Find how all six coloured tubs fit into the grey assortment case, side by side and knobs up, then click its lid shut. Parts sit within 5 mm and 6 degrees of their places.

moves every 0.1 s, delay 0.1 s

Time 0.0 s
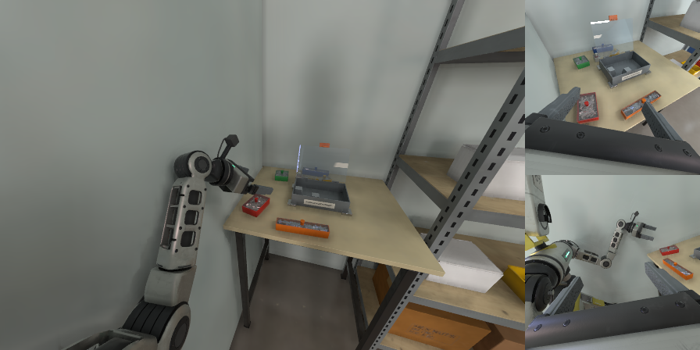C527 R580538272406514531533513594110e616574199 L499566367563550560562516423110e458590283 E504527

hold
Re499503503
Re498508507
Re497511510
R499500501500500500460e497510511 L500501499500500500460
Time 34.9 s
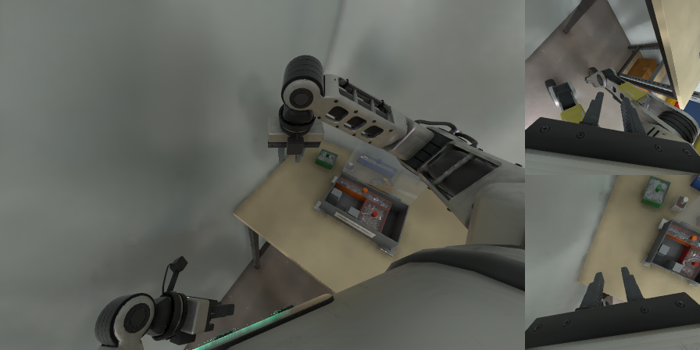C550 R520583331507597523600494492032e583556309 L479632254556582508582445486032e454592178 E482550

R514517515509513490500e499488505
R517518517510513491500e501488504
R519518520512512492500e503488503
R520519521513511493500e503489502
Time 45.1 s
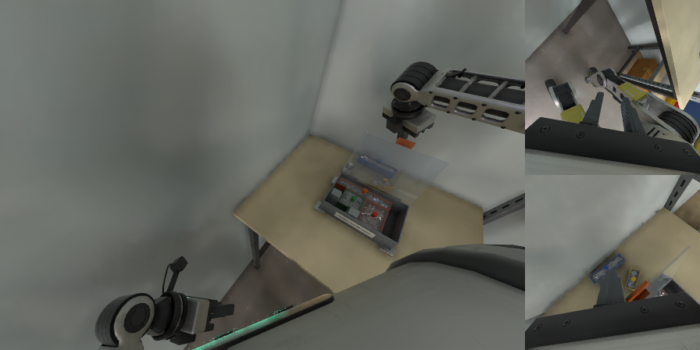C550 R612586354551584519535500406000e618531283 L479633254556582508582445486032e454592178 E482550

R481489475
R479492474499500500500
R480495475
R483497478
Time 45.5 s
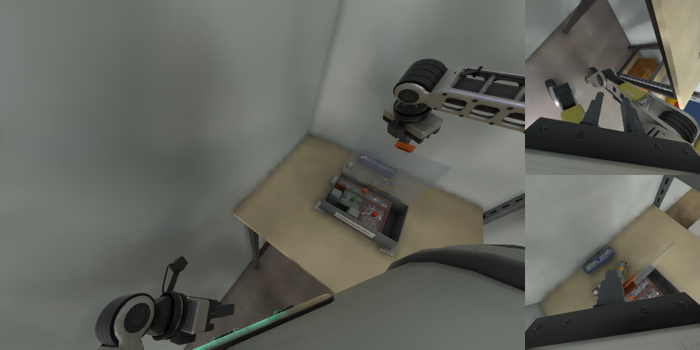C550 R604581343551584519535500406000e621529277 L479633254556582508582445486032e454592178 E482550

R486499483
R490500488
R494501492
hold
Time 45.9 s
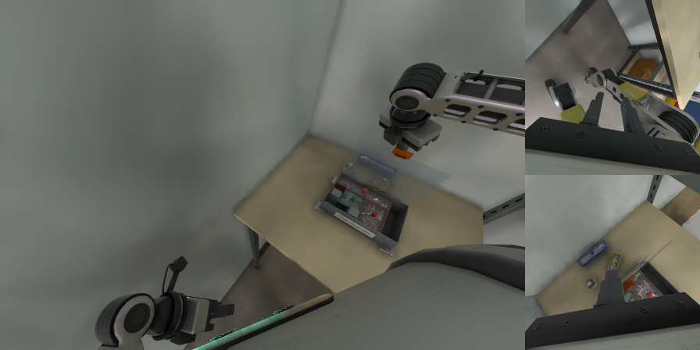C550 R598581337551584519535500406000e621529276 L479633254556582508582445486032e454592178 E482550

R501499502
R505497507
R508495511
R510495513
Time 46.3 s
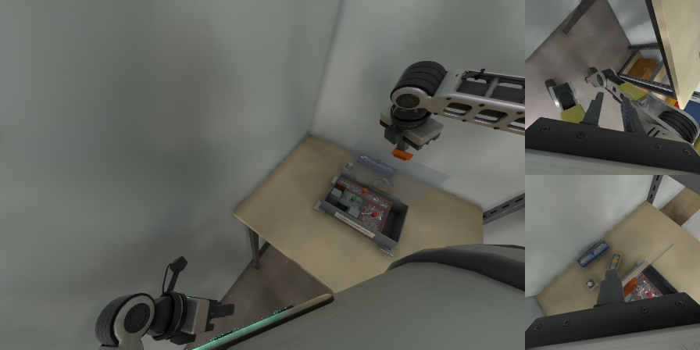C550 R599580338551584519535500406000e621529276 L479633254556582508582445486032e454592178 E482550

R508496511
R504498506
hold
hold
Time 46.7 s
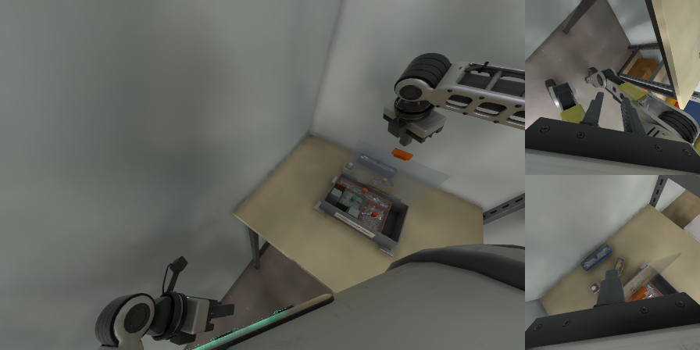C550 R602579342551584519535500406000e621529277 L479633254556582508582445486032e454592178 E482550

R500492499498500505532
R501485499496500510500
R506490499494498513500
R510502499493495514500
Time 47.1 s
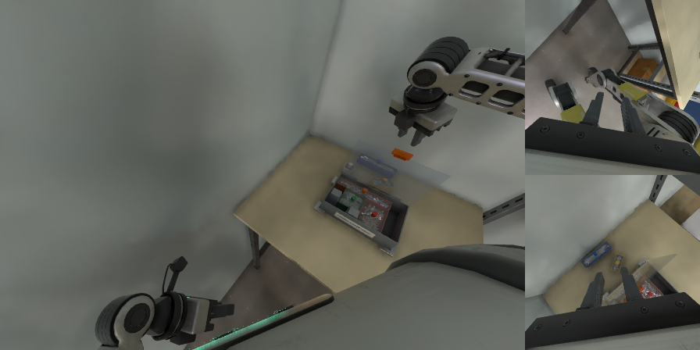C550 R602575342542589516536500407032e622528275 L479633254556582508582445486032e454592178 E482550

R510513499492491513500
R508519499492488512500
R506522499492487510500
R506523499492487509500
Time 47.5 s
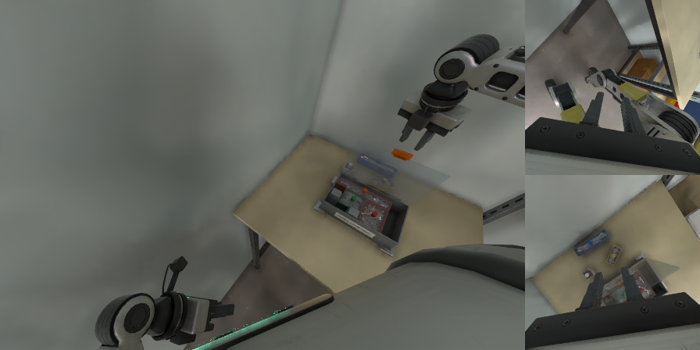C550 R606581341523597509549497413032e623527270 L479633254556582508582445486032e454592178 E482550

R506525499492486509500
R506526499493485508500
R506527500494483506500
R506529500495483504500
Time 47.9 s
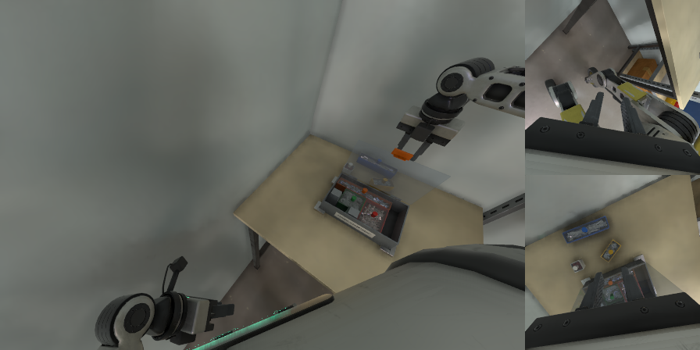C550 R609592341509600502567495426032e623527271 L479633254556582508582445486032e454592178 E482550

R506530501497482503500
R505530502499482502500
R505530502501482501500
R504530502503482500500
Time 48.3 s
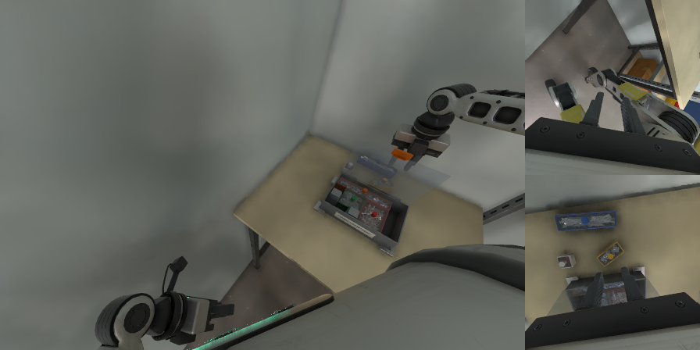C550 R611605341505600499584495446032e622529273 L479633254556582508582445486032e454592178 E482550

R503527503505483500500
R503524503507485500500
R502518503507489500500
R501513501505493500500
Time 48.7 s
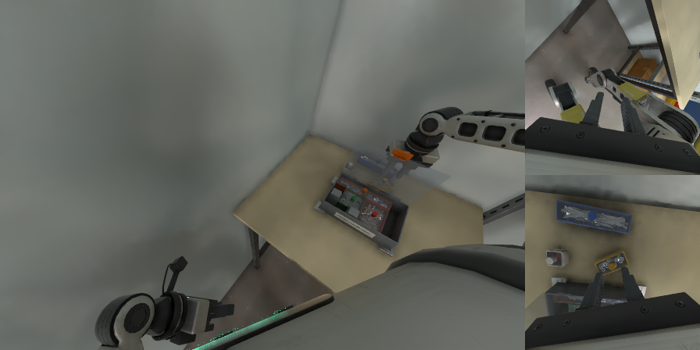C550 R613616342504600508595498468032e622530274 L479633254556582508582445486032e454592178 E482550

R500506501503496500500
hold
hold
R499509502
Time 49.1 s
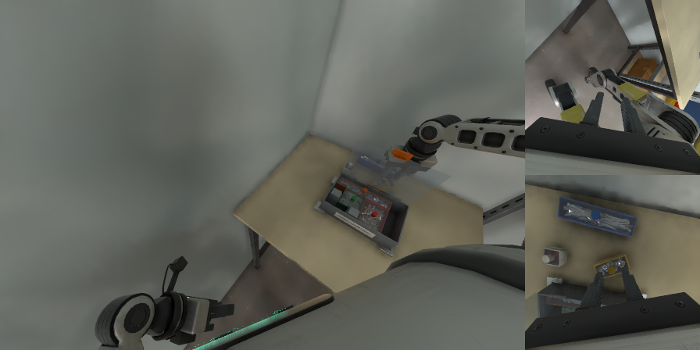C550 R613618342504599512596499473032e622530273 L479633254556582508582445486032e454592178 E482550

R500517503500500501500
R500518503
R500512502
R500505501
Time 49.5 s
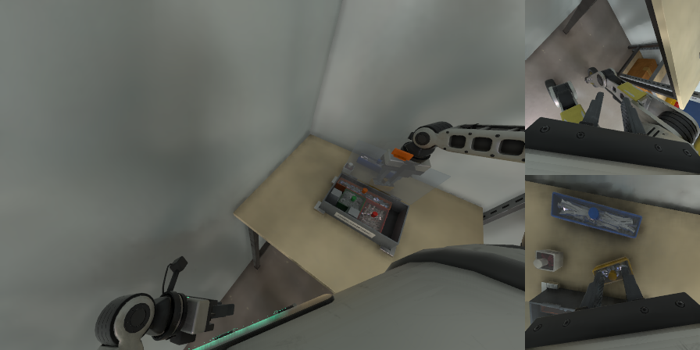C550 R613624344503599512596500473032e621532276 L479633254556582508582445486032e454592178 E482550

hold
hold
R500500500500500500468
hold
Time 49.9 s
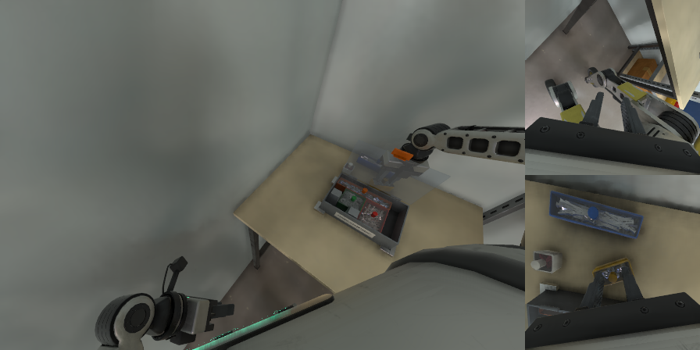C550 R613625344503599512596500473027e621533276 L479633254556582508582445486032e454592178 E482550

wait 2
R500499500
R500494500
R499486502500501500500
R493477509500507500500
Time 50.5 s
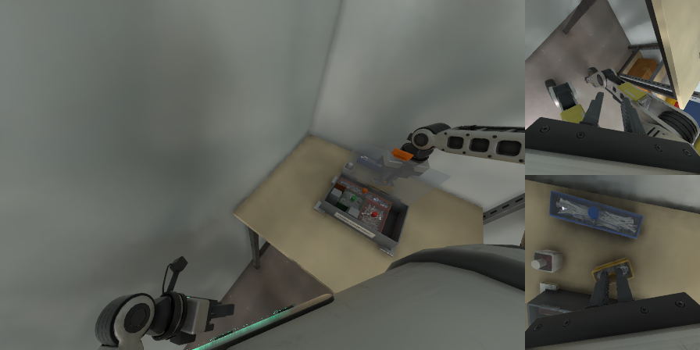C550 R613624344503599512596500473014e621532276 L479633254556582508582445486032e454592178 E482550

R486472517500513500500
R477471525500516500500
R472471530500517500500e489504523
R468473530500518500500
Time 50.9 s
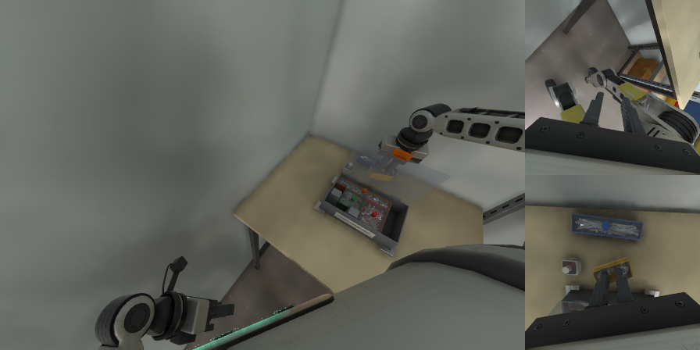C550 R607613350505599511591500458014e620533279 L479633254556582508582445486032e454592178 E482550

R465475527500519500500
R460479522499518500500
R455481519500516500500
R451484513500514500500
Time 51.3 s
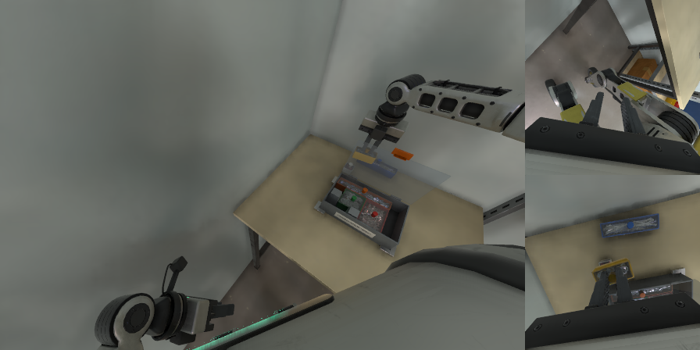C550 R592602362507599509576500435014e613534291 L479632254556582508582445486032e454592178 E482550

R449487506500512500500
R449491494500510500500
R452495481500508500500e491497509
R460498468500505500500
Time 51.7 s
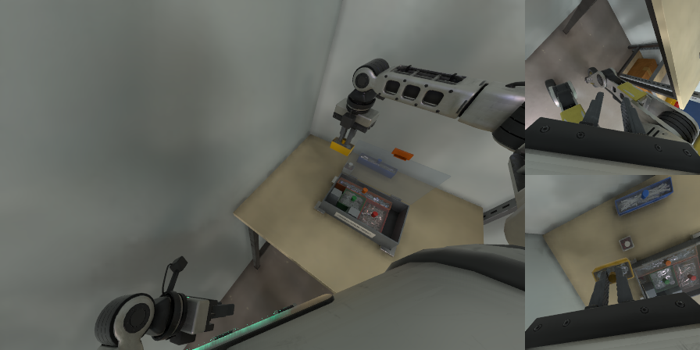C550 R571597365509599507563500422014e604536300 L479632254556582508582445486032e454592178 E482550

R470502458500503500500
R481507451
R491510448499499501500
R501512448499496501500
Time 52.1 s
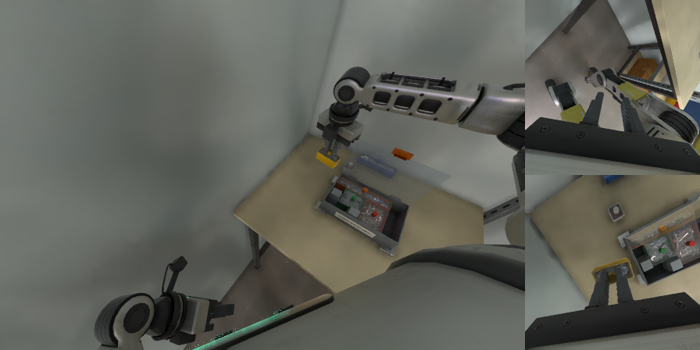C550 R557597349510599508558501419014e606535299 L479632254556582508582445486032e454592178 E482550

R509514449499494500500
R514516454499493500500
R516517461499493500500
R512516473500493500500
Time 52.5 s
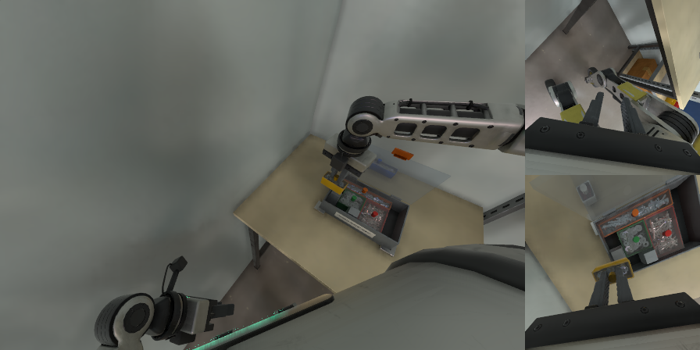C550 R559603327509599508564500424014e615534288 L479632254556582508582445486032e454592178 E482550

R506514485500495500500
R502509494499497500500
hold
hold
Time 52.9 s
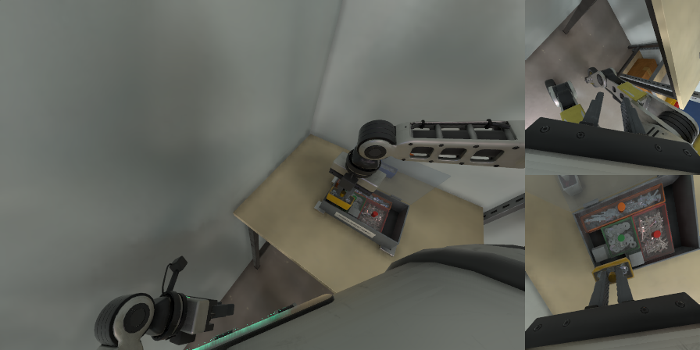C550 R562609320508599509570500429014e618534282 L479632254556582508582445486032e454592178 E482550

hold
R500504501
R500509501
R500513500
R500514500
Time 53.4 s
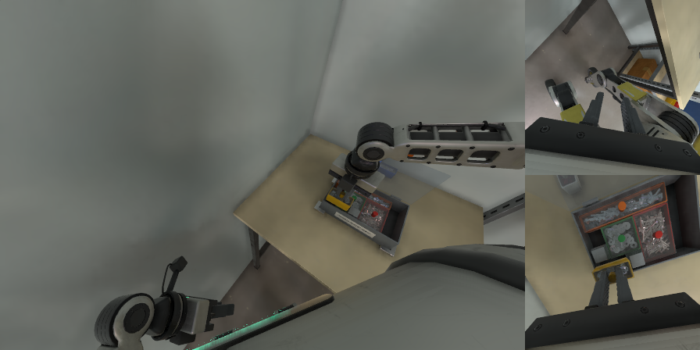C550 R562611320508599508570500429014e618534283 L479632254556582508582445486032e454592178 E482550

R500515500
R500516500
R500516500
R500515500
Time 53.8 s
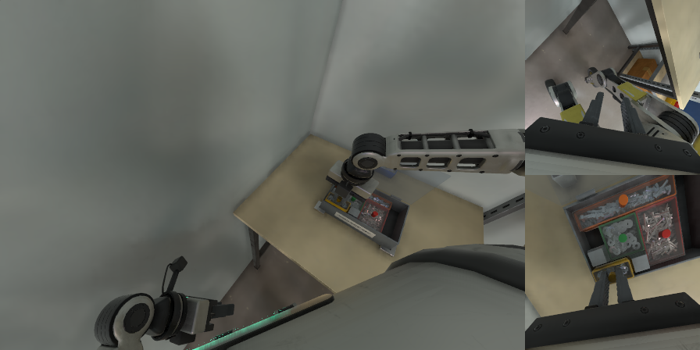C550 R562618320508599508570500429014e617536284 L479632254556582508582445486032e454592178 E482550

R500512500
R500508501
R500503500
hold
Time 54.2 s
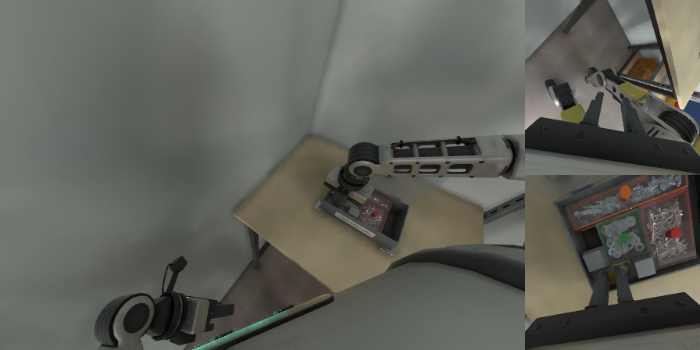C550 R562623320508599508570500429014e616538285 L479632254556582508582445486032e454592178 E482550

hold
R500500500
R500500500500500500518
hold
R500500500
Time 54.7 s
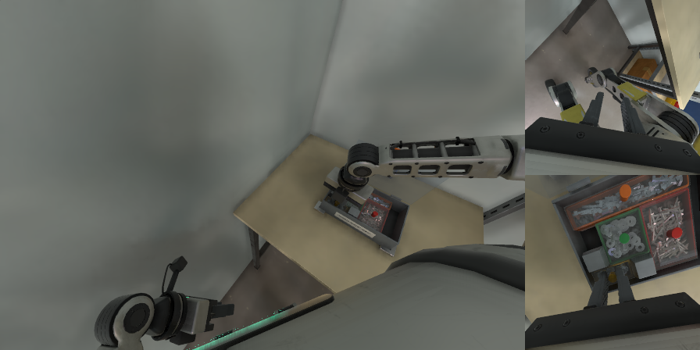C550 R562623320508599508570500429031e616538285 L479632254556582508582445486032e454592178 E482550

hold
R500499500
R500493500
R500486500
R500478500
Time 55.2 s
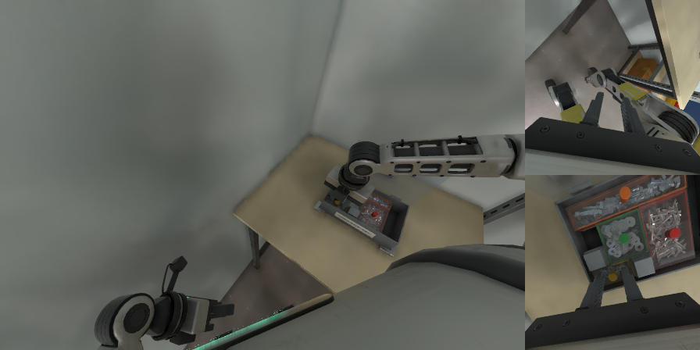C550 R562621320508599508570500429032e616538285 L479632254556582508582445486032e454592178 E482550

R500474503
R497475516500504501500
R494478531499508502500
R491478542499508502500e487497521
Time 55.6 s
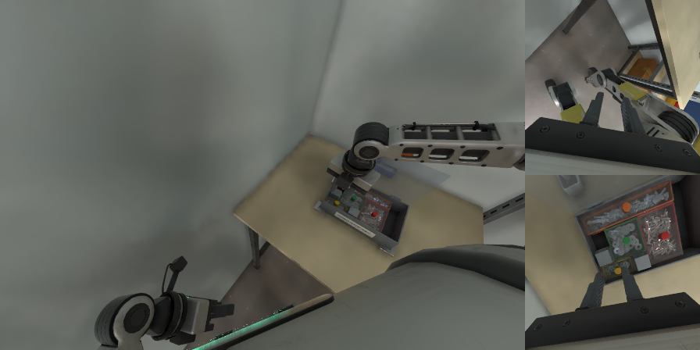C550 R561611325508599508567501426032e617535284 L479632254556582508582445486032e454592178 E482550

R491476547500505501500e483499524
R494474550502501500500e482500523
R499475549502498499500e483497521
R510477549502495498500e486497516
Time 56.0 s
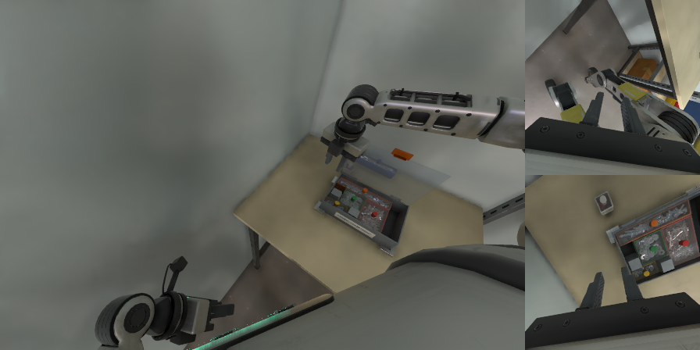C550 R559601345507599508563502423032e611535293 L479632254556582508582445486032e454592178 E482550

R521481547503493497500e491497510
R535490539504491497500e499495502
R545497531505489496500
R552505522506487495500
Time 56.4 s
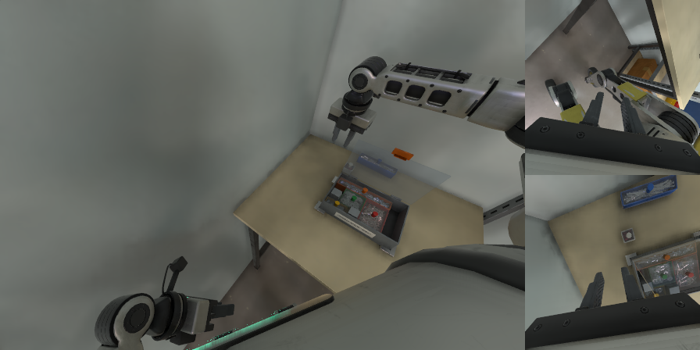C550 R570594363510599513572502430032e607533298 L479632254556582508582445486032e454592178 E482550

R554511515507486495500
R554517508508487494500
R553521504509487494500
R550525500510487494500
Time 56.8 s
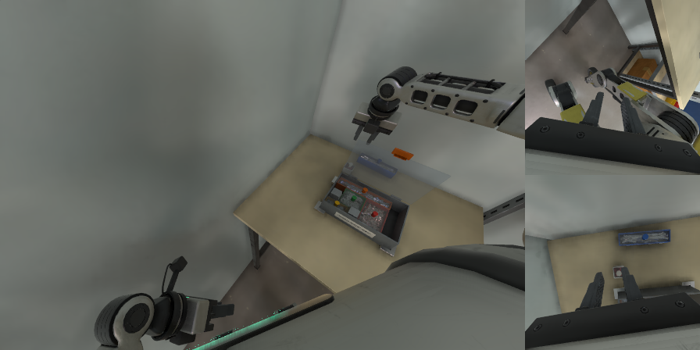C550 R593599368514596525584502446032e613533291 L479632254556582508582445486032e454592178 E482550

R548527497510488493500
R543528495511491494500
R537527495511493495500
R526523496508495496500
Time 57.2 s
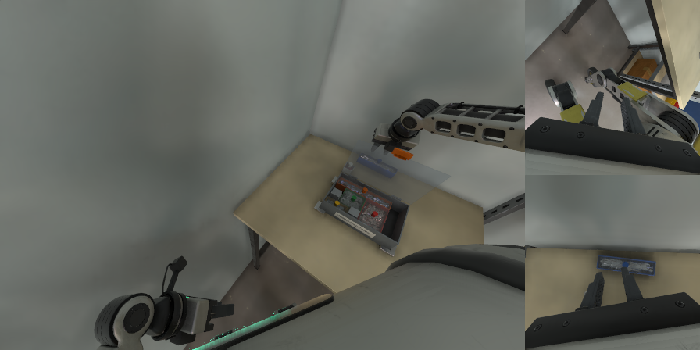C550 R613611367517589542592501460032e619533281 L479632254556582508582445486032e454592178 E482550

R514518499505498497500
R505510500503499499500
hold
hold
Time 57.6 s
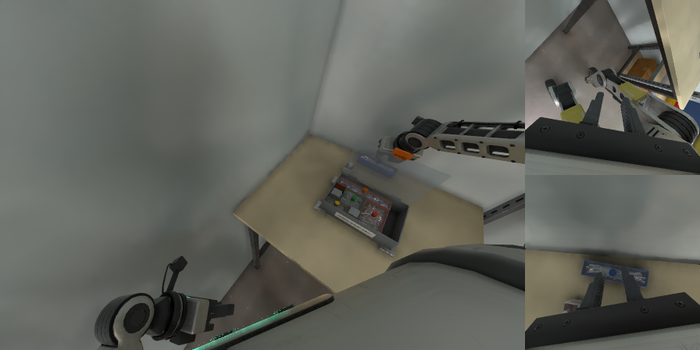C550 R618617366518586548593500464032e620534279 L479632254556582508582445486032e454592178 E482550

hold
R500508502
R500516504
R500518503
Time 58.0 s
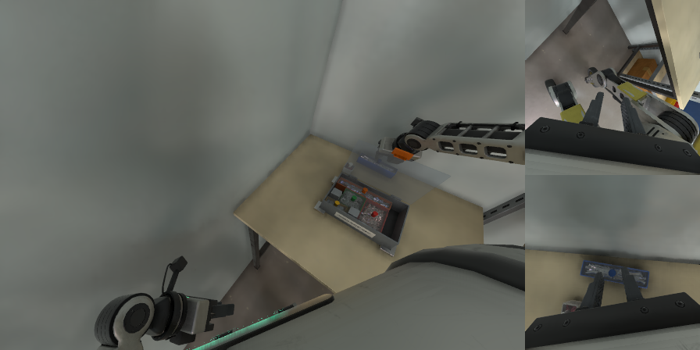C550 R618620367518586548593500464032e620534279 L479632254556582508582445486032e454592178 E482550

R501512502
R501506501500501499500
hold
R499500500500500500500
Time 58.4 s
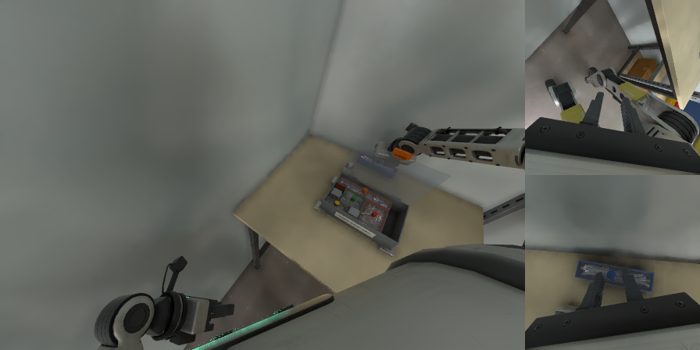C550 R619624367519586548593499463032e618537282 L479632254556582508582445486032e454592178 E482550

hold
R500500500500500500468
hold
hold
hold
